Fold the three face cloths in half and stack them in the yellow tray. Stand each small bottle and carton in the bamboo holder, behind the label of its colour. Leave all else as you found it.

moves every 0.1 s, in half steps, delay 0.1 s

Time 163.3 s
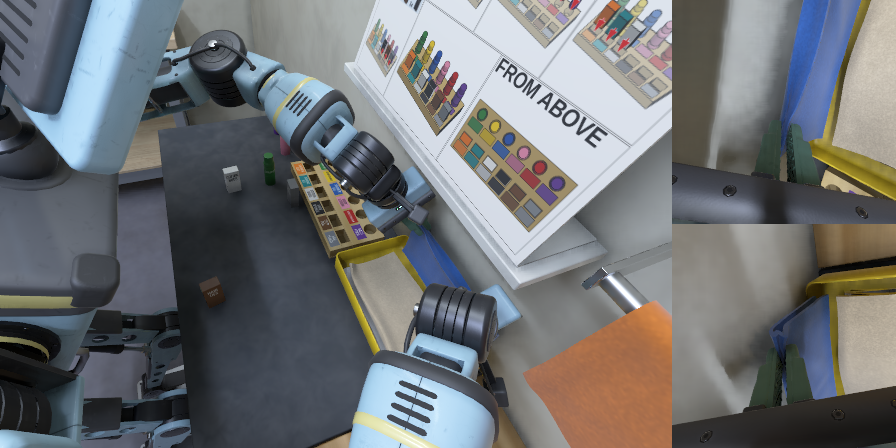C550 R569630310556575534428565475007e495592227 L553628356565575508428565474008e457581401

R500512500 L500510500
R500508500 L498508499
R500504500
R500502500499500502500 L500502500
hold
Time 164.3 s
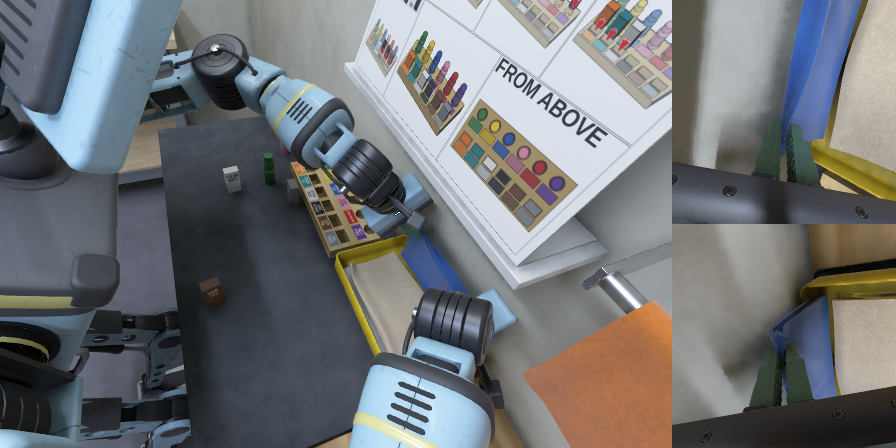C550 R569633310555576534428564474007e495593227 L553631356565575508428565474008e458582402

hold
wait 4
R497500498 L497500501
R494500498 L494500498499500502500
R491500496 L488500497
R486500496 L484500495
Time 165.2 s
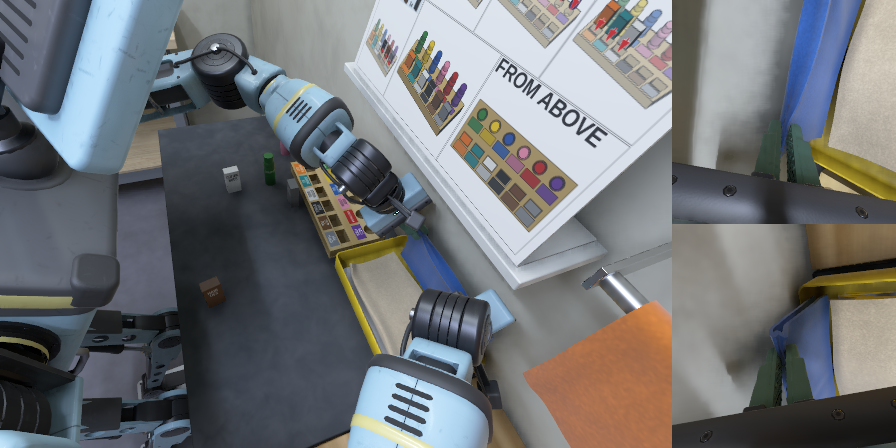C550 R568633310555576534428564474007e495593227 L552631356565576508428564474008e458582402

R483500494 L483500496502500501500
R483500494 L483500496
R483500494 L483502494
R484500495 L483502494
R485500493 L482502495
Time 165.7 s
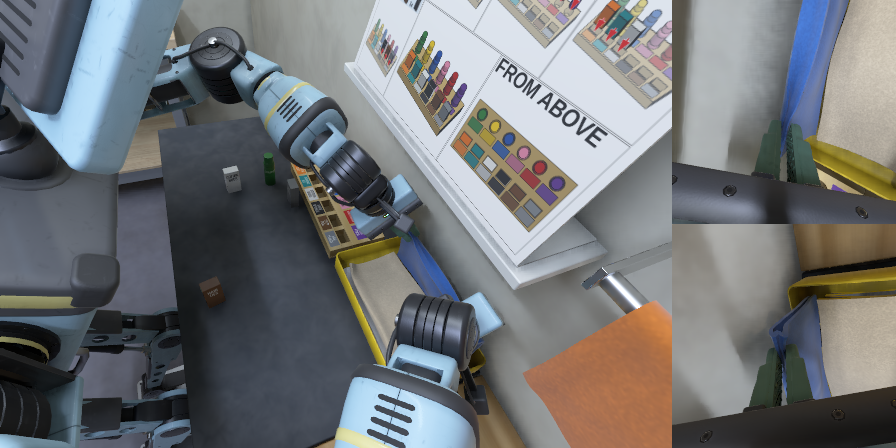C550 R564633308555576534428564474007e494593224 L547631355565576508428564474008e457580404

R484500492 L483500496
R483502494502500501500 L484502495501500503500
R484506495 L484506495
R486510496499498502500 L484508495501500503500
R486512496498498503500 L486510496498500503500
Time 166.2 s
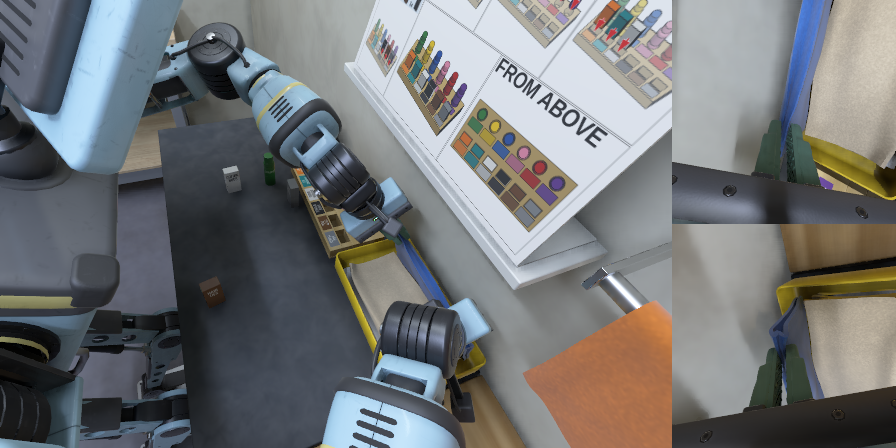C550 R559634306555576535428564475007e492594220 L543632353564577508427563474008e456579405

R486512496498500503500 L486512496498500503500
R487512494500500504500 L486514496500500504500
R487512494500500504500 L486512496
R487514494 L487512494499500502500
R489514495499500502500 L488514497498500503500
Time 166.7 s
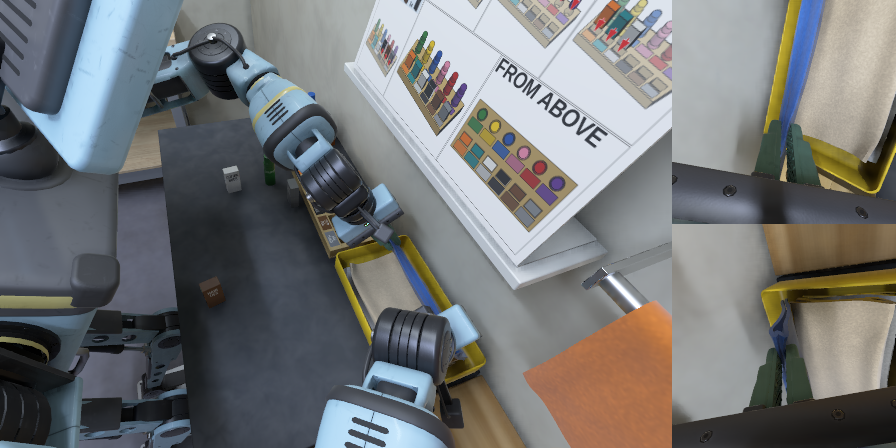C550 R556637305553578534426562474007e491595218 L539635352562578508425561474008e456580406

R489512495498500503500 L488514497
R492510497 L492510497
R494508498 L494506498
hold
hold
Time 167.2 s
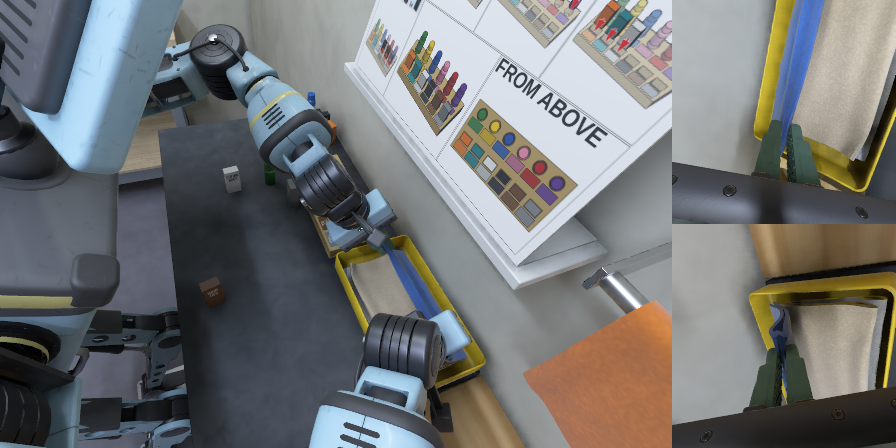C550 R553640304551579534425560473007e490596217 L537638351561579507425560473008e456581407

L500500500
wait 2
R498502499499502502500 L498504499499500502500
R495508497498502503500e500492500 L494508498500500504500
R492514497498500506500 L492512497498500506500
R489516495497500508500 L489516495498500506500
R487520494497500508500 L487520494497500508500
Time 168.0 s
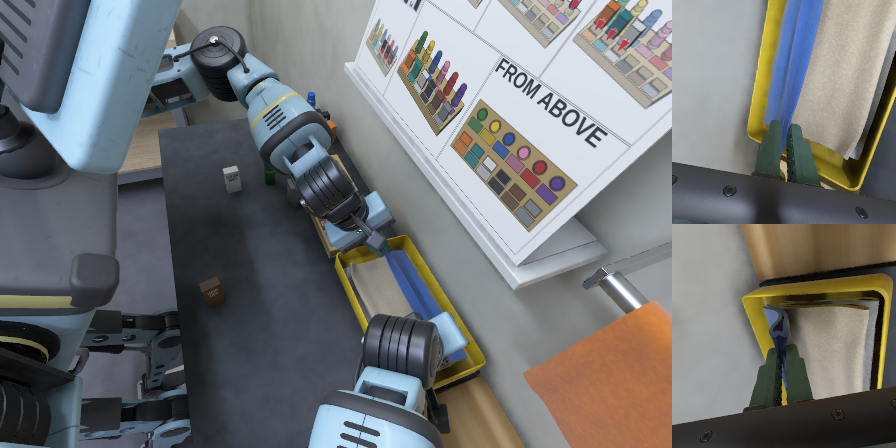C550 R552642304549581533423558473006e490595217 L535640351558581506423557473008e456581407

R487520494497500508500 L486520496497500508500
R489520495496500509500 L488520497497500508500
R489520495496500509500 L488520497497498508500
R489520495497500508500 L489520495497498508500
R487518494496500507500 L487520494497500508500
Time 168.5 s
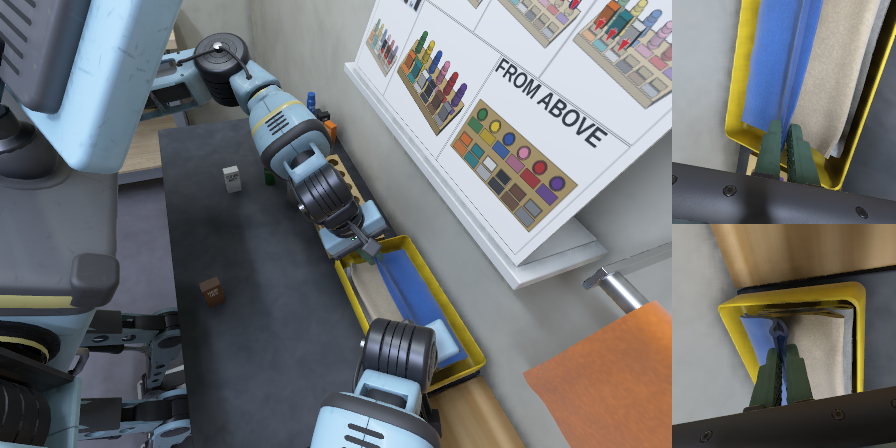C550 R549647302543585530419551471006e490596217 L532645349552585504419551471008e457584407

R487518494496500507500 L488518497497500508500
R488518497497500508500 L488516497497500508500
R491516496497502508500 L489516495498500506500
R489512495498502506500 L489514495500500504500
R486510496498500506500 L488510497498500503500e499498502
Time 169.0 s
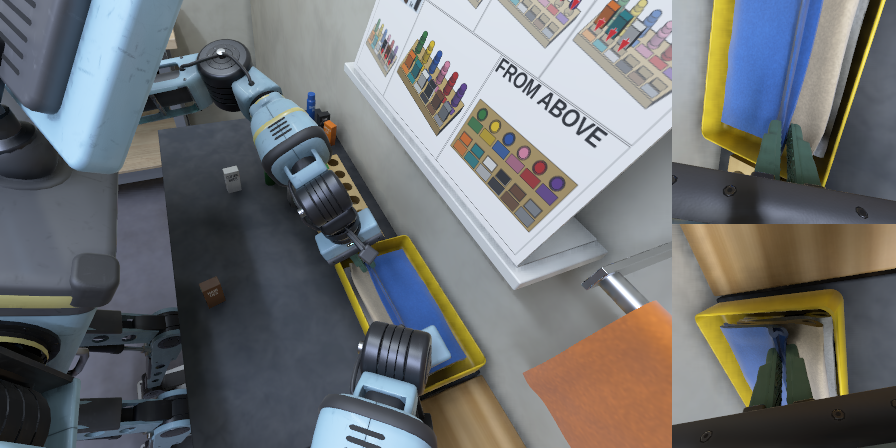C550 R546652301538588528416545471006e490597217 L529650348547588502416545470008e457587408

R487508494 L486508496497500505500
R491504496498500503500 L489504498
R494504498 L494502498501500503500
hold
L498502499
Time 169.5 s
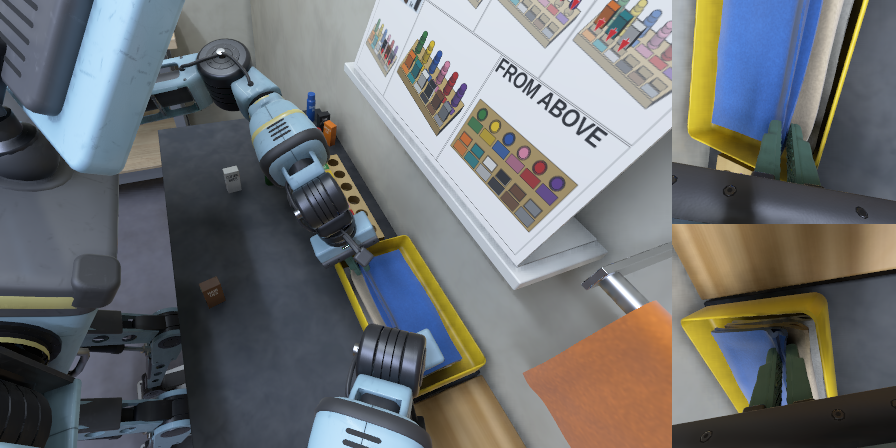C550 R543654300535590527414542470006e490598217 L526652347544590501414542470008e457587408

hold
hold
R498500499500500500513 L500500500500500500512
hold
R500500500
hold
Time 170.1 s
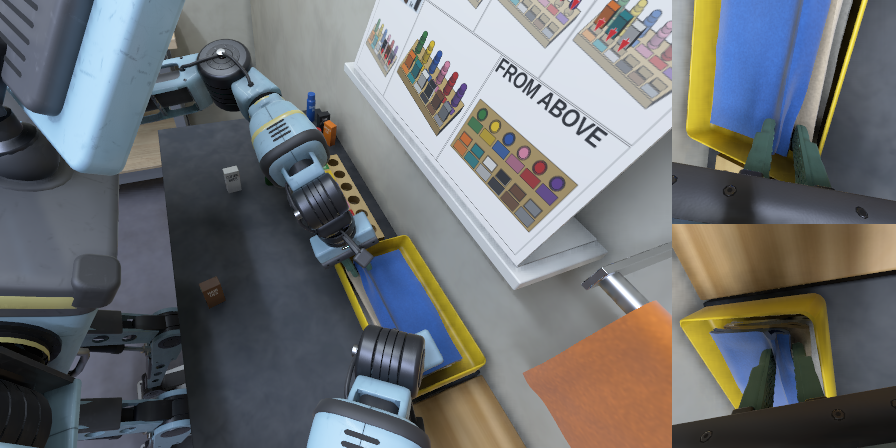C550 R543654300535590527415543470019e489598216 L526652347544590501414542470020e457587408

hold
hold
R500498500
R498496499 L498496499
R497492498 L496492500
R495488497 L494488501
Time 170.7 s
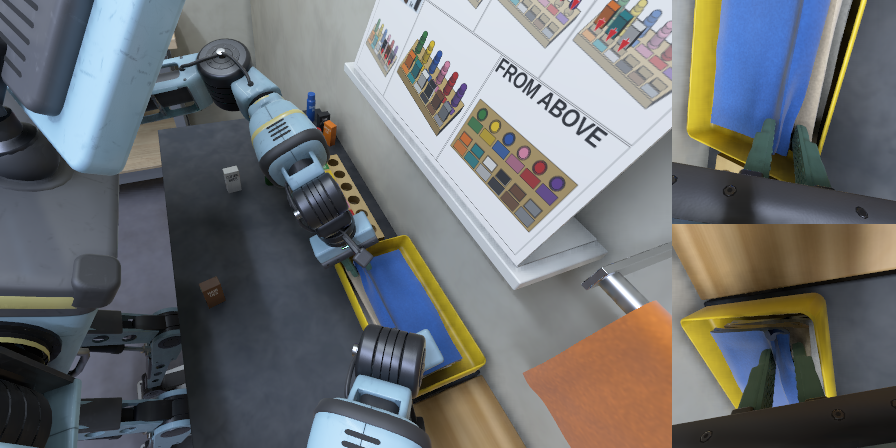C550 R542653300535590527414542470019e489598216 L526651347544590501414542470020e457587408

R494484494 L493484500
R493480493e494486494 L490480501
R491476492 L488476500
R487468491 L484468499
R484464487 L481462500
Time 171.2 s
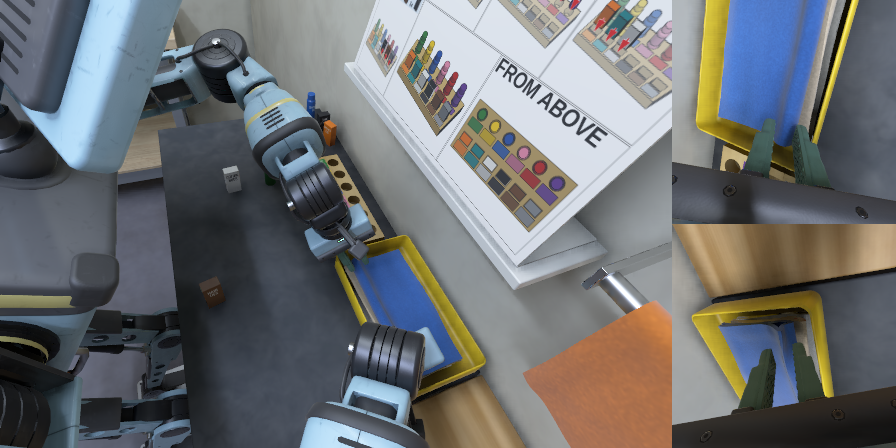C550 R540648298535590527415542470019e488596215 L523646347544590501414542470020e456583409

R483454486 L478454500
R483454486 L478454500
R489472491 L486472500
hold
hold
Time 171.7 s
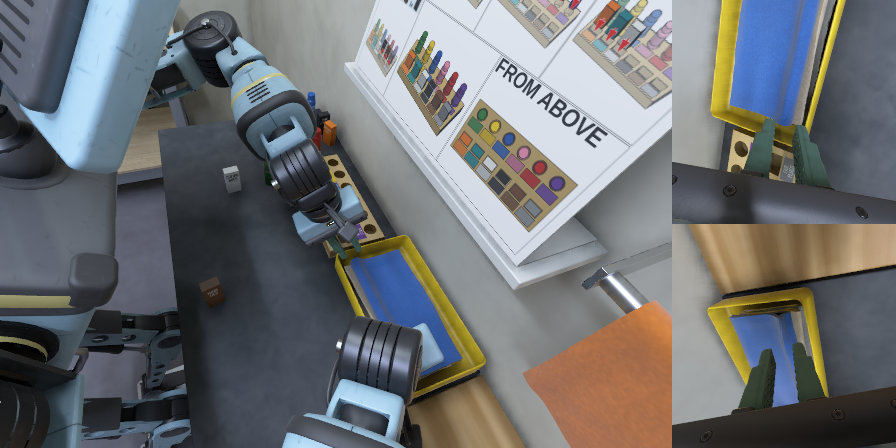C550 R536638295535590527415543470019e485593211 L518636347544590501415542470020e453577412

hold
R503500499 L495498504497496501504
R505500496503498499500 L490496512496492500508
R509502494506496499500 L482494524494486498500
R514502490507496497500 L476492534492480497504
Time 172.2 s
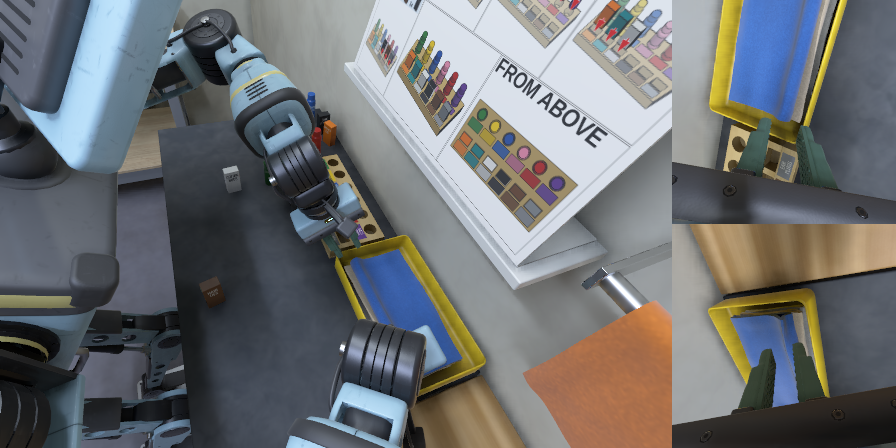C550 R538638295535589529415543470019e484593211 L517636349544590501416542465028e453577413

R518502488508496495500 L468488542491474496500
R520502487510496495500 L464486548488470497504
R521504485510496495500 L460486551487470499500e465488551
R521504485510496495500 L460488551488470497504e462484547
R521502485510496495500 L463488550488470497500
